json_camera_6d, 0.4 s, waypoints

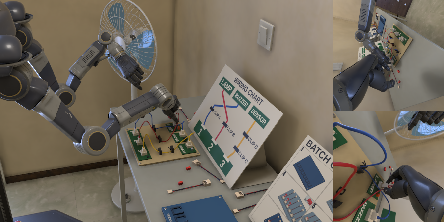R 36 31 1536, 49 66 58, -27 -52 81, 2, tips 15 36 125, 15 61 126, 7 45 65, -10 42 58, -21 41 52. L -120 -111 1594, 55 64 54, -28 -47 84, 18, tips 15 -24 125, 15 -70 125, 7 -44 74, -10 -40 66, -22 -39 59. Base. Camera 814, 1 -88 -48
{"right": {"position": [0.036, 0.031, 1.536], "rotation": [-0.833, 0.549, 0.076, -0.267, -0.518, 0.813], "gripper": 0.002, "thumb": [0.015, 0.036, 0.125], "index": [0.015, 0.061, 0.126], "middle": [0.007, 0.045, 0.065], "ring": [-0.010, 0.042, 0.058], "little": [-0.021, 0.041, 0.052]}, "left": {"position": [-0.120, -0.111, 1.594], "rotation": [-0.785, 0.615, 0.076, -0.284, -0.466, 0.838], "gripper": 0.018, "thumb": [0.015, -0.024, 0.125], "index": [0.015, -0.070, 0.125], "middle": [0.007, -0.044, 0.074], "ring": [-0.010, -0.040, 0.066], "little": [-0.022, -0.039, 0.059]}, "base": [0.000, 0.000, 0.000]}

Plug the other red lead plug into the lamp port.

{"right": {"position": [0.037, 0.037, 1.537], "rotation": [-0.856, 0.483, 0.185, -0.178, -0.611, 0.772], "gripper": 0.000, "thumb": [0.017, 0.048, 0.121], "index": [0.017, 0.048, 0.121], "middle": [0.007, 0.045, 0.064], "ring": [-0.010, 0.042, 0.057], "little": [-0.021, 0.041, 0.052]}, "left": {"position": [-0.120, -0.111, 1.594], "rotation": [-0.785, 0.614, 0.077, -0.283, -0.467, 0.838], "gripper": 0.018, "thumb": [0.015, -0.024, 0.125], "index": [0.015, -0.070, 0.125], "middle": [0.007, -0.044, 0.074], "ring": [-0.010, -0.040, 0.066], "little": [-0.021, -0.039, 0.059]}, "base": [0.000, 0.000, 0.000]}
